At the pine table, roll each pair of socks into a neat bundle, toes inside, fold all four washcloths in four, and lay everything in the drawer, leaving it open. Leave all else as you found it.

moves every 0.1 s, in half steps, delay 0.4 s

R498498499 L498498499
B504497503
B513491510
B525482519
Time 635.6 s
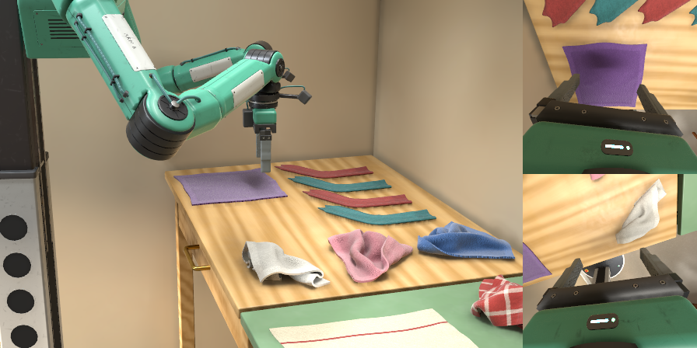C518 R502627658501600499509499400110e455586578 L499640783499600501509501400110e411610802

B536475527
R507504495 B544470532
B548468535
B546469534
B540473530
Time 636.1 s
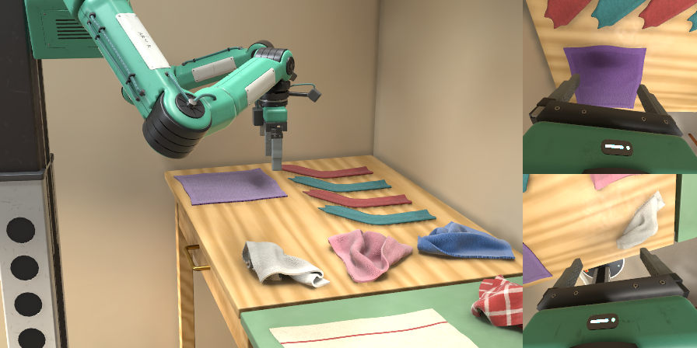C518 R513626658501600499514499401110e471586576 L504640784500600500514500401110e417610797

B531479523
B519487515
hold
hold
hold
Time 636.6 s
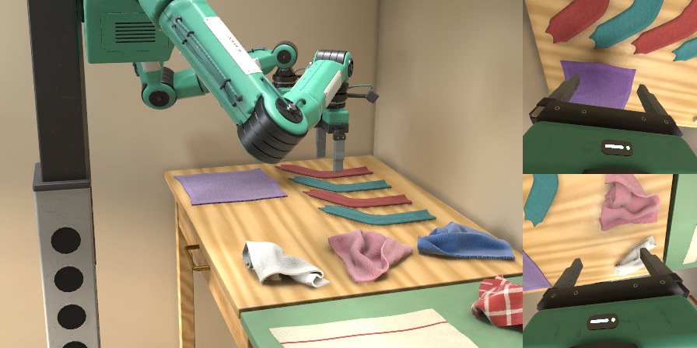C518 R541627660500600500524500403110e503586575 L518640784499600501524501403110e427610789

hold
hold
hold
hold
hold
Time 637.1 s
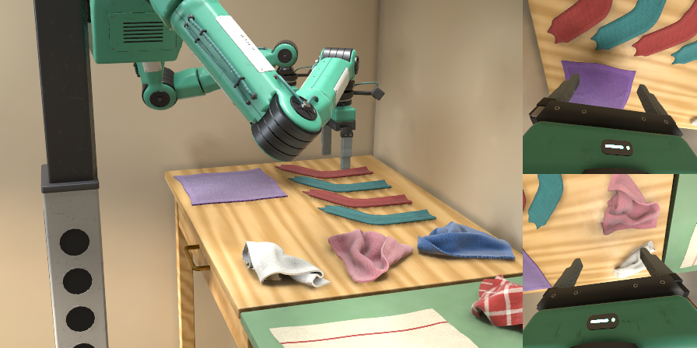C518 R543626661501600499526499403110e511586575 L518640785499600500526500403110e429610788

hold
hold
hold
R498500504502502501500
R493500510505504503500
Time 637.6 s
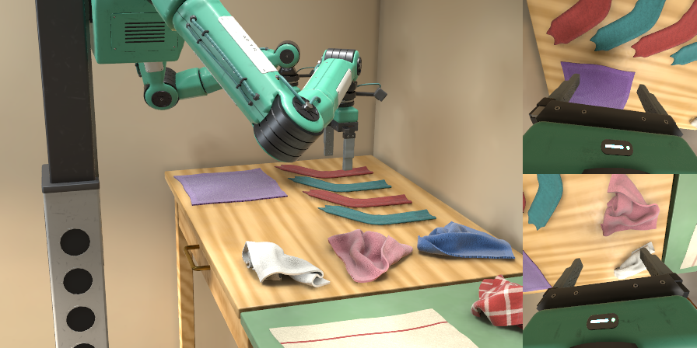C518 R544627661501600499526499403110e511586575 L519640784499600500526501403110e429610787

R485500519511506506500
R480498530519508508500
R475498539524512510500e488510501
R469496545528518515500e487510500
R466490555533522520500e481516501
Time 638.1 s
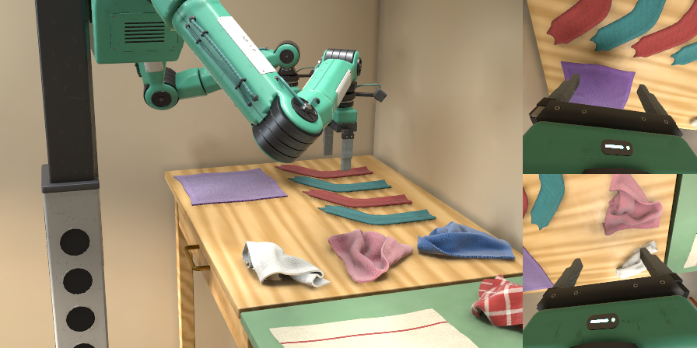C518 R543627663498600503523504403110e511587575 L519640784499600500526501403110e429610788

R463484562538526522500e476520503
R463476566541530526500e472522501
R463464569544534532500e468524501
R469450572547538539500e462524503
R474438570550542542500e458526503
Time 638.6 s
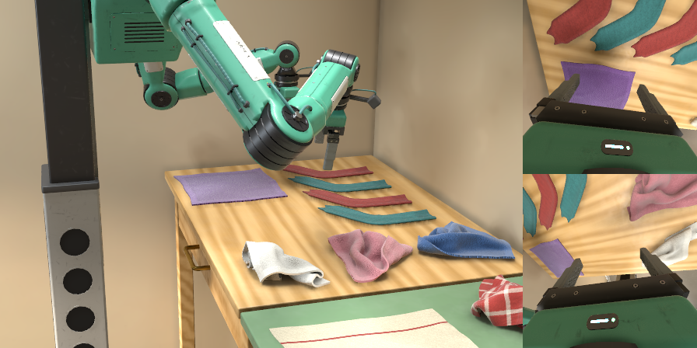C518 R536626675488595528507529405110e507590575 L519640784499600500526501403110e429610788

R483426566552548550500e454528501
R496414554556552557500e449528498
R512402541557554564500e444526500
R530394525560554570500e437528503
R550392504565556578500e431530506
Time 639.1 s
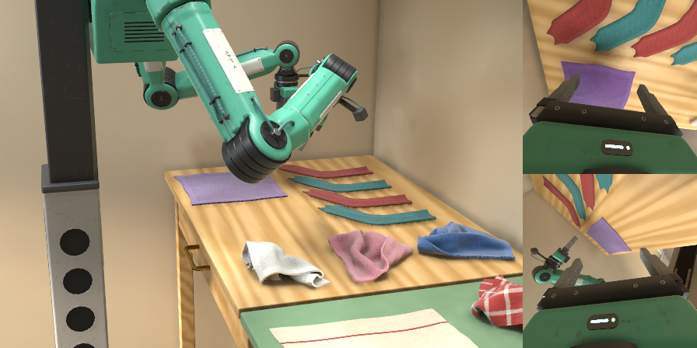C518 R527611696476562575454560435110e495597575 L519640785499600500526501403110e429610788

R569398476568556581500e422530506
R583412447570556582500e416530512
R591434422569554580500e411530518
R589462400565550573500e407530525
R585488382563550570500e402526532
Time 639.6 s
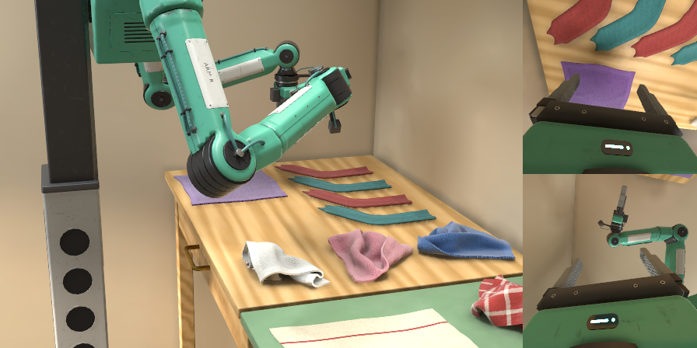C518 R537584700501501600403526501110e478605575 L519640785499600500526501403110e429610788

R578518367560550566500e397522536
R563544355555550563500e396516538
R547572344552550564500e394512541
R527596338549550565500e394504541
R505618333550550567500
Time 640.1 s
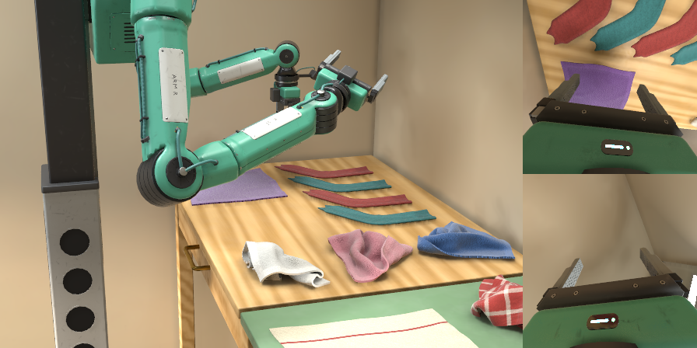C518 R561576673558467575423448536110e453611580 L519640784499600500526501403110e429610788

R481636331555548575500e399488532
R457648339561546582500
R438644361564544584500
R430624388565542578500
R431600416562540571500e468478483
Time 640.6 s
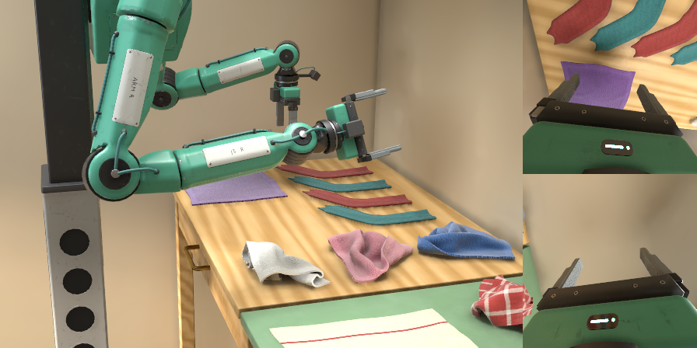C518 R568603629596493528488403519110e425610588 L519640785499600500526501403110e429610788

R434576438556540566500e485480472
R431560450551540561500e492482468
R431546459545542556500e497484467
R428536464538544552500e500482466
R428526469532544551500e503482468
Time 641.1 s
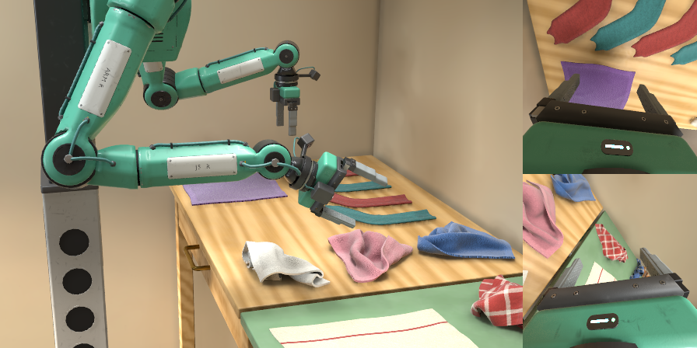C518 R552634601585552507549425457110e412603584 L519640785499600500526501403110e430610788

R426518472527542548500e506484467
R427512475521542545500e505484469
R431506477517540541500e504484471
R434500479513536539500e505484473
R437496482508534536500e506488476
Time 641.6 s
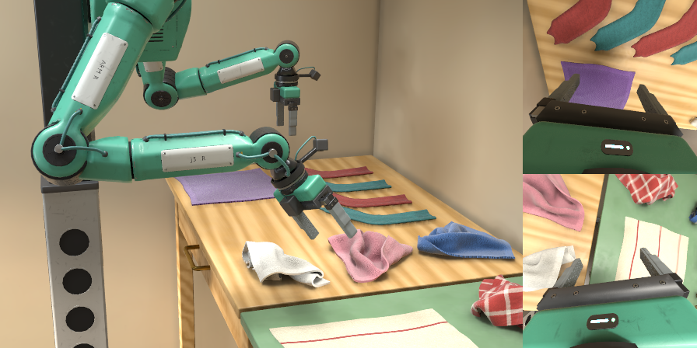C518 R533644591553585504549473417110e412598575 L519640784499600500526501403110e430610787

R442492485505532532500e507488479
R448490486503528529500e507488479
R453488486502524526500e505490482
R458488489500522521500e504492484
R466490491500518518500e505494487
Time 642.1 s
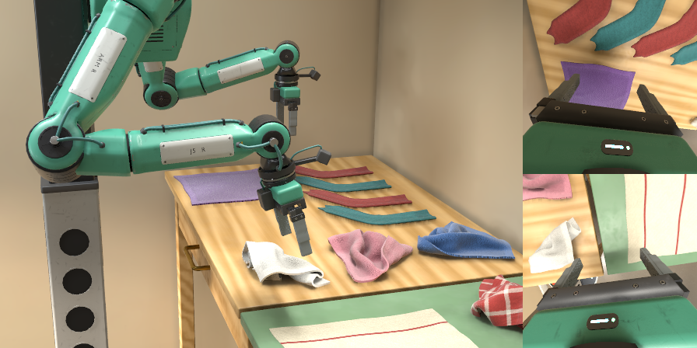C518 R516645586522598502522497403110e412594569 L519640784499600500526501403110e430610787

R472490494499514515500e505494491
R480492496499510511500e504496493
R486494497499506506500
hold
hold
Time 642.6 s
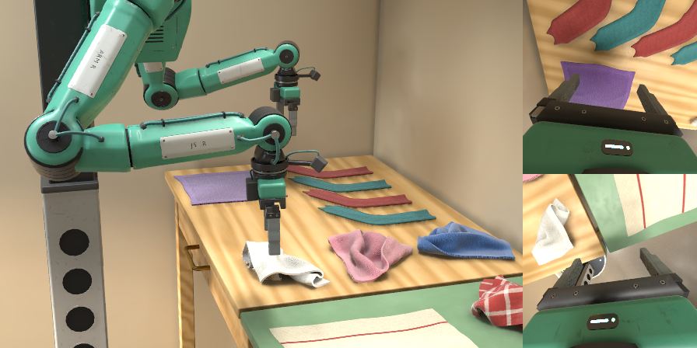C518 R506642583503600500503500400110e413592565 L519640784499600500526501403110e430610787

hold
L519510465500490500491
L540522429500482500481
L548526414500478500500
L544526417500478500472
L541526422499478497500
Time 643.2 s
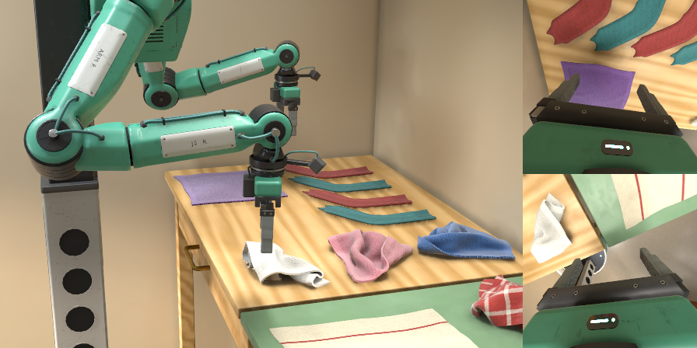C518 R504642583500600500501500400110e413592564 L519640784499600501527501404110e431610785

L538528428499478497466
L536528433500478500500
L534528436500478500490
L532528440499478497500
L529528445499478497491
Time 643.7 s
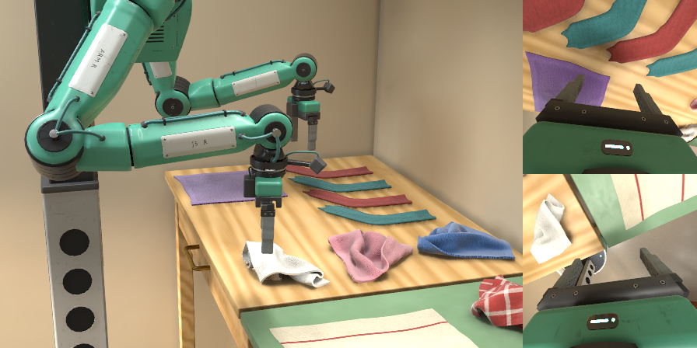C518 R504642583500600500501500400110e413592564 L532648762499600500546500411074e443615768

L525528452500478500500
L523528456500478500490
L519530460499478497500
L517530464499480497497
L512530468500484500500
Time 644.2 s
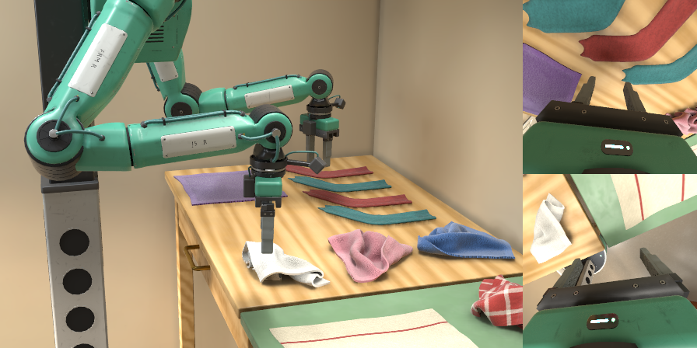C518 R504642583500600500501500400110e413592565 L541656747500600500561500421053e449615757

L511528474500488500500
L509530478
L509530480
L506530480
L507532483
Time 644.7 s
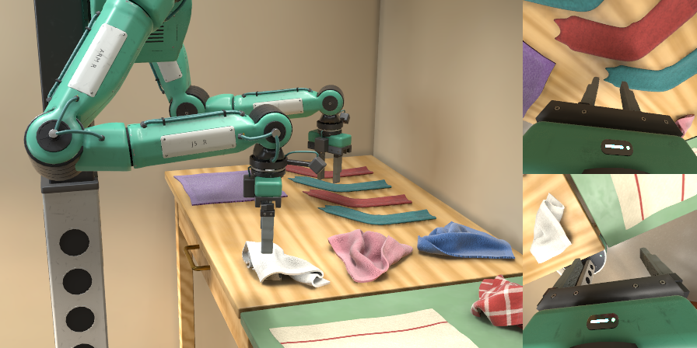C518 R504642583500600500501500400110e413592565 L546664736500600500575500434040e454615746

L505532487
L502530492
L500518496
L498504499
hold
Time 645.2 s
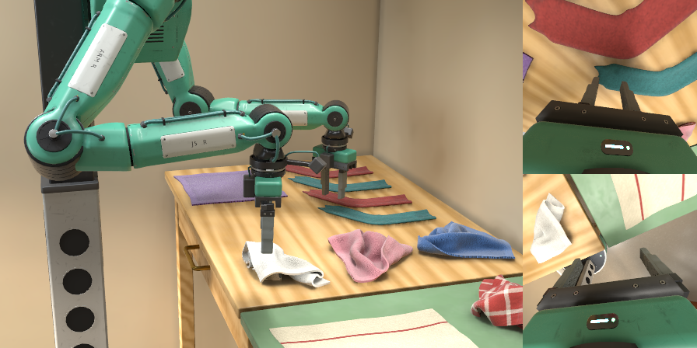C518 R504642583500600500501500400110e413592565 L549674730500600500577501436040e457613741

hold
hold
hold
L496498503
hold
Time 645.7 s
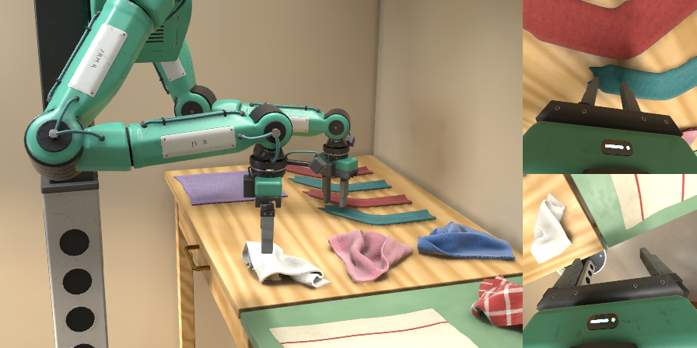C518 R504642583500600500501500400110e413592565 L550677729500600500577500436040e458613741

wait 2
L497500501
L497504501
L497506501
L499506502
L499508502
L499508502
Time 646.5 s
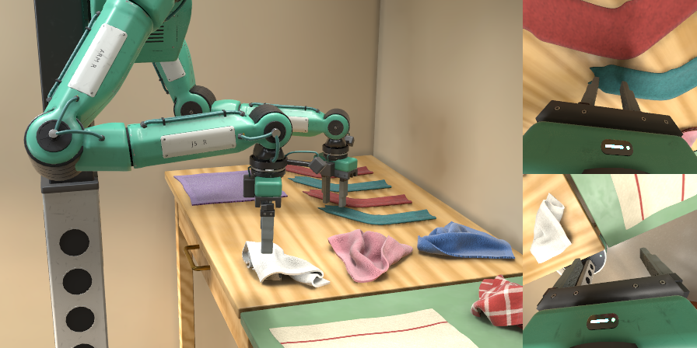C518 R504642583500600500501500400110e413592565 L549678729500600500577500436040e457613741

L497508501
L497506501
L497508501
L497508501
L499508502
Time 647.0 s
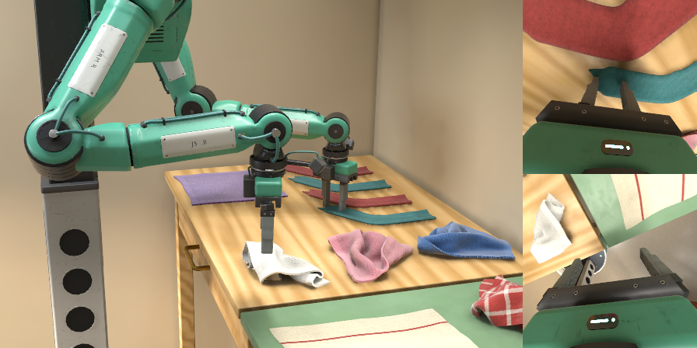C518 R504642583500600500501500400110e413592565 L550680729500600500577500436040e458613741

L497498501
L497498501
hold
hold
hold
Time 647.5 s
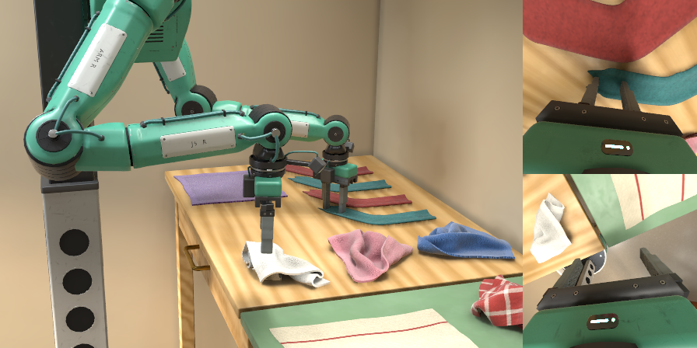C518 R504642582500600500501500400110e413592565 L549681729500600500577500436040e458613741

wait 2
L499500502
L499502502
L497502501
L497502501500500500495
hold
L497504501500500500495
hold
L497504501500500500495
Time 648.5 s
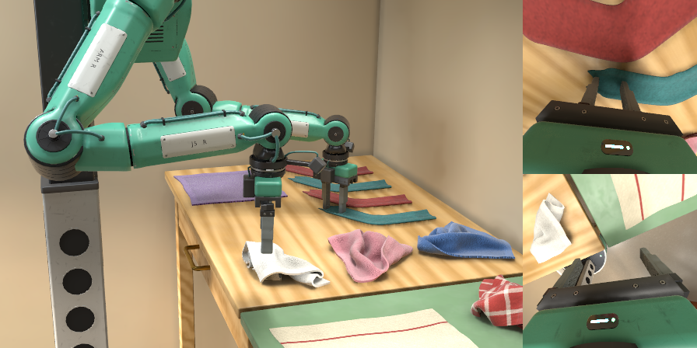C518 R504642583500600500501500400110e413592565 L550681729500600500577500436040e458613741

hold
L496502503500500500495
hold
L496504503500500500497
L496504503500500500490
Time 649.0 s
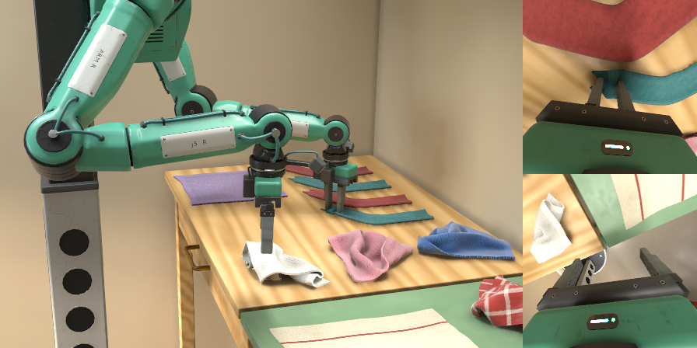C518 R504642583500600500501500400110e413592565 L550681729500600500577500436026e458613741

L496504503500500500497
hold
L497502501500500500495
hold
L497504501
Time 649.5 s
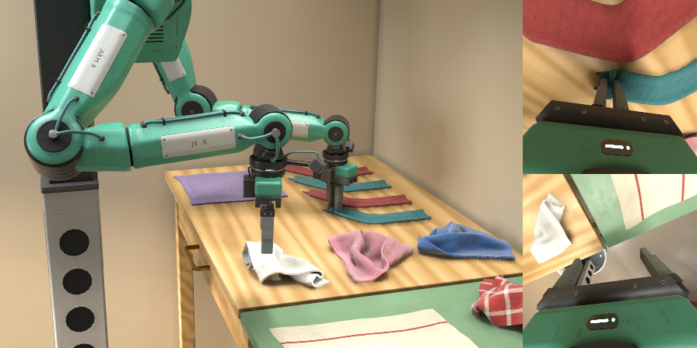C518 R504642583500600500501500400110e413592565 L550681729500600500577500436014e458613741

hold
L496504503500500500497
hold
L496504503499500502497
hold
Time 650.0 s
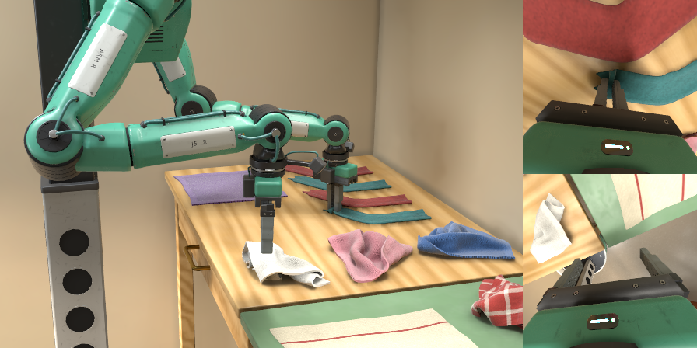C518 R504642583500600500501500400110e413592565 L550681729500600500577500436010e458613741

hold
hold
hold
L496502503500500500504
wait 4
L503470499
L510436494
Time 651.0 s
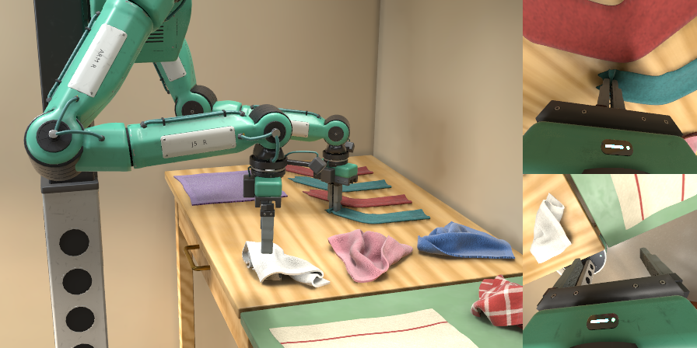C518 R504642583500600500501500400110e413592565 L550681729500600500577500436003e458613741

L517420489
L521422486
L528424481
L531428476
L535430473
L539430473
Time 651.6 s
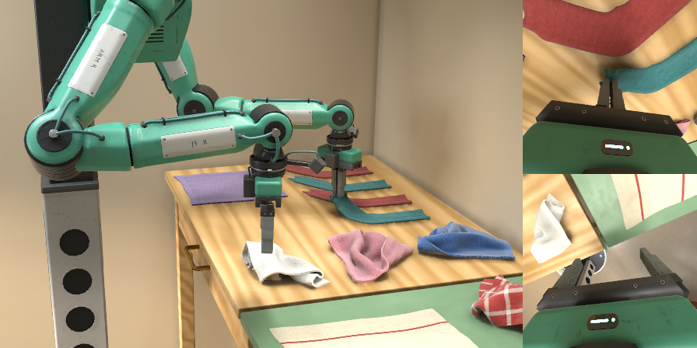C518 R504642583500600500501500400110e413592565 L553667727500600500577500436003e461612740

L542432477
L541432483e552468505
L539430491e555466520
L538430502e552464516
L543428505
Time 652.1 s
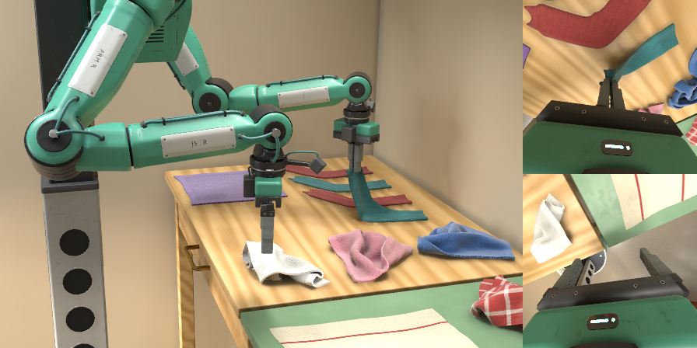C518 R504642583500600500501500400110e413592565 L563650721500600500577500436003e470607736

L545428506
L545430506
L546432507
L545432508
L539430512501500498500e549446515
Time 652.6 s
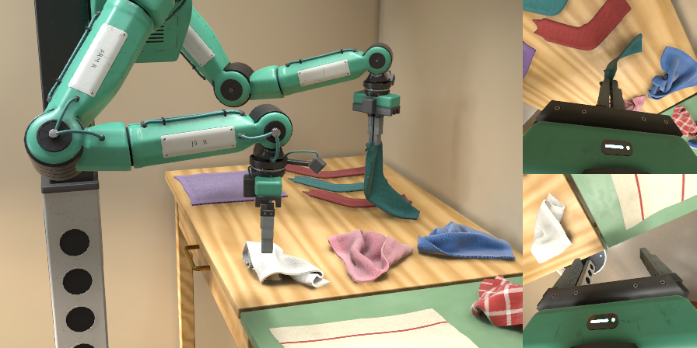C518 R504642583500600500501500400110e413592565 L576629720500600500577500436003e487595738

L534430518e544448528
L528430528e541450526
L522430543e532456526
L515432558
L506450566
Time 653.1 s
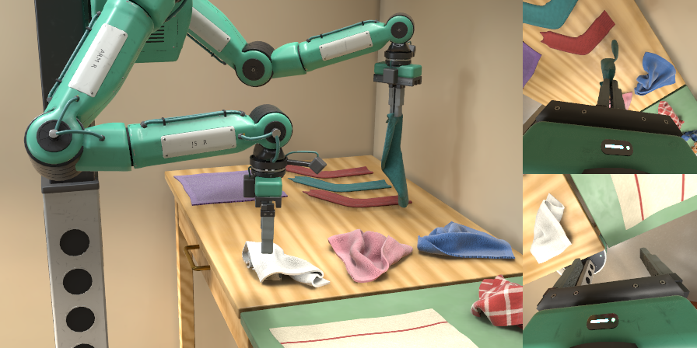C518 R504642582500600500501500400110e413591565 L588611722500600501577500436003e499582741

L497472566
L489488567
L487496568
L485500571
L485500576
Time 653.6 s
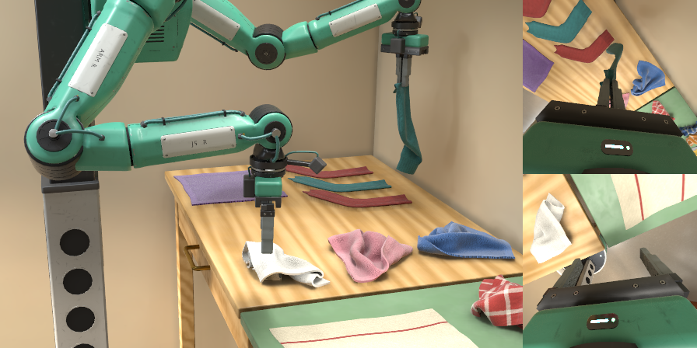C518 R504642583500600500501500400110e412591565 L591597737500600500577500436003e504574749

L483498579
L480498580
L477498585e484502560
L475498589e481498569
L474498595e480496568
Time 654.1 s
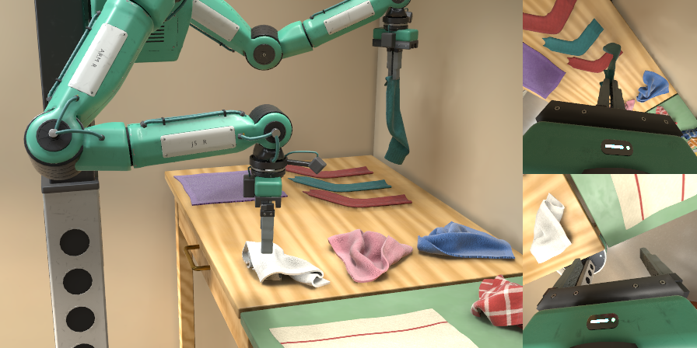C518 R504642583500600500501500400110e412591565 L588597756500600500577500436003e501577761

L475498589
L483498557
hold
L497498501502500501500
hold
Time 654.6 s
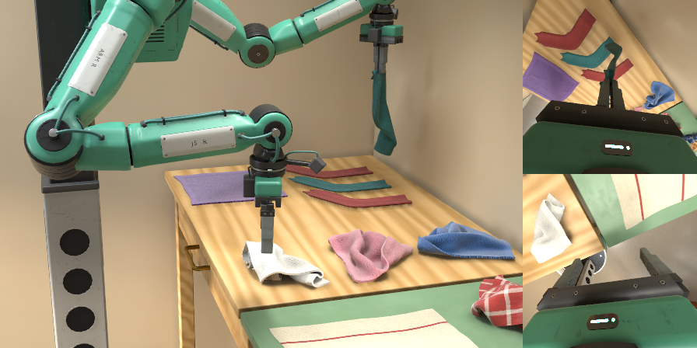C518 R504642583500600500501500400110e412591565 L582597780500600500577500436003e495577777

hold
L497498501
hold
hold
hold
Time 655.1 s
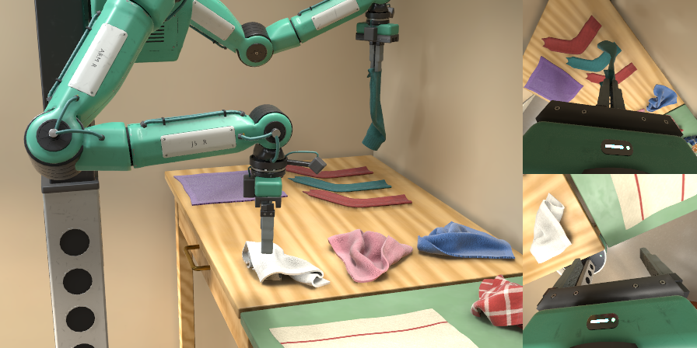C518 R504642582500600500501500400110e412591565 L581597782500600500577501436003e495577778

hold
hold
hold
hold
hold
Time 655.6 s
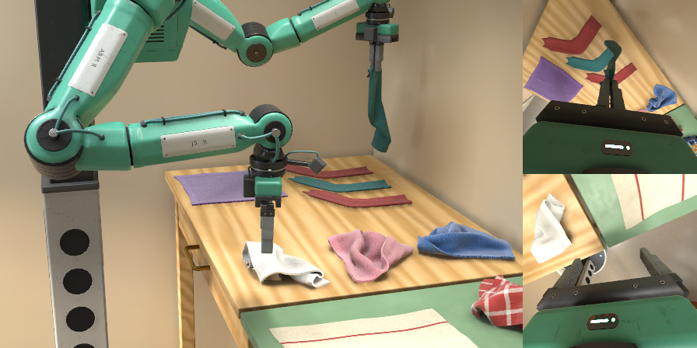C518 R504642583500600500501500400110e413591565 L581597782500600500577500436003e495577778

hold
hold
hold
hold
hold
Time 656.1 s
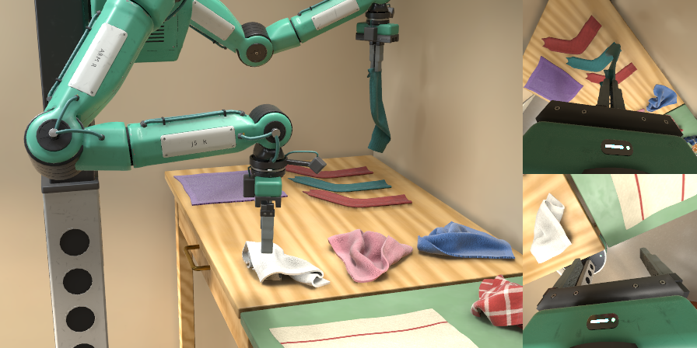C518 R504642583500600500501500400110e412591565 L581597782500600500577500436003e495577778

hold
hold
hold
hold
hold
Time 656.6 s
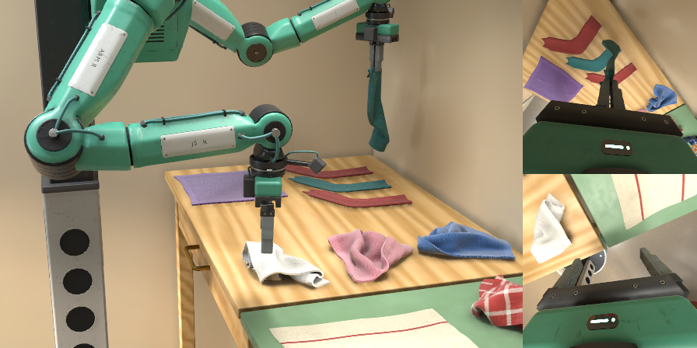C518 R504642583500600500501500400110e412591565 L581597782500600500577500436003e495577778

hold
hold
hold
hold
hold
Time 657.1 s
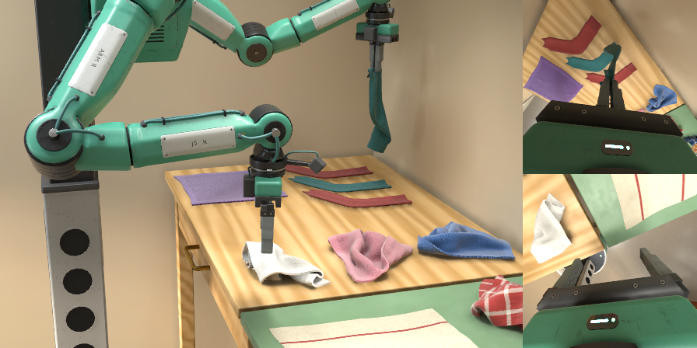C518 R504642583500600500501500400110e412591565 L581597782500600500577500436003e495577778

hold
hold
hold
hold
hold
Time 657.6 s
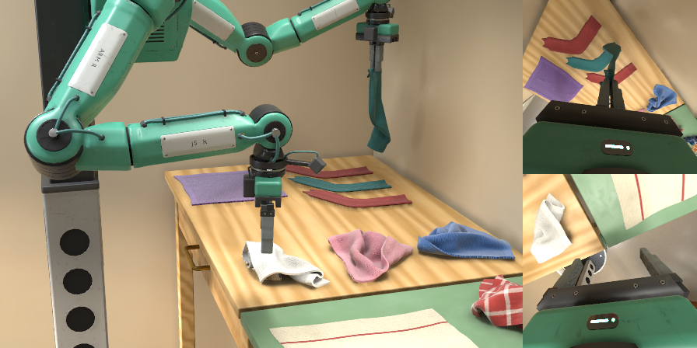C518 R504642583500600500501500400110e412591565 L581597782500600500577500436003e495577778

hold
hold
hold
hold
hold
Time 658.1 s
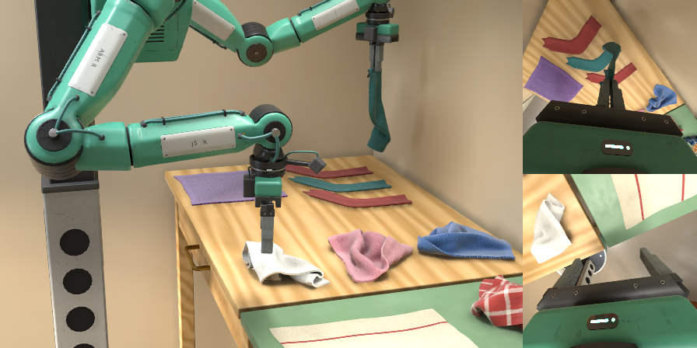C518 R504642583500600500501500400110e412591565 L581597782500600500577500436003e495577778

hold
hold
hold
hold
hold
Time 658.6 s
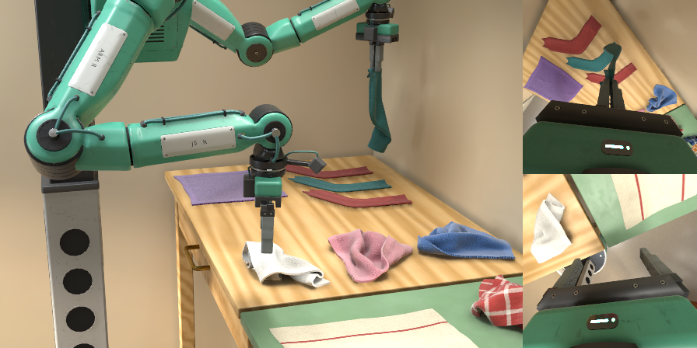C518 R504642583500600500501500400110e412591565 L581597782500600500577500436003e495577778

hold
hold
hold
hold
hold
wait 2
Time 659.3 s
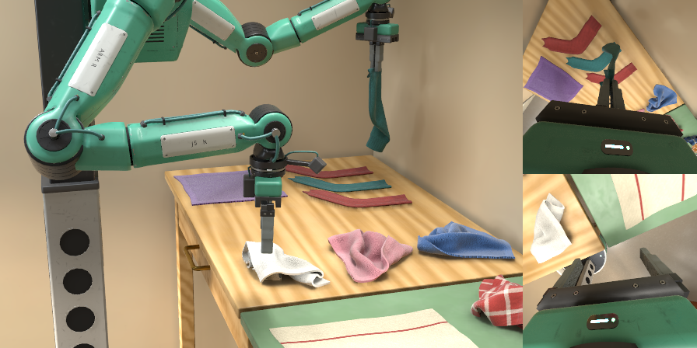C518 R504642583500600500501500400110e412591565 L581597782500600500577500436003e495577778

hold
hold
L519512499500500496500
L539524496503500490500
L541530495504500488500
L534530495502500488500
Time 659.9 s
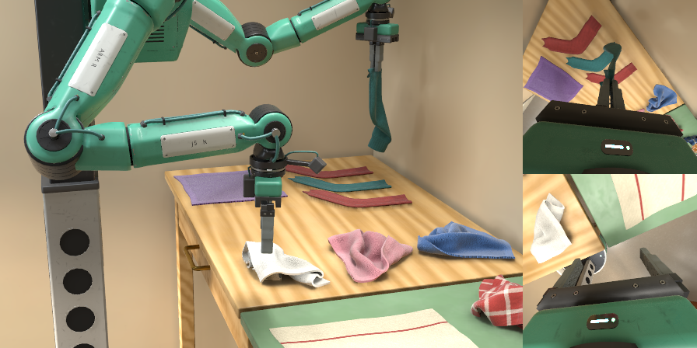C518 R504642583500600500501500400110e412591565 L581597782500600500577500436003e495577778

L527532496501500489500
L520534497504500488500
L513536498504500488500
L507536499501500489500
L500538500500500491500
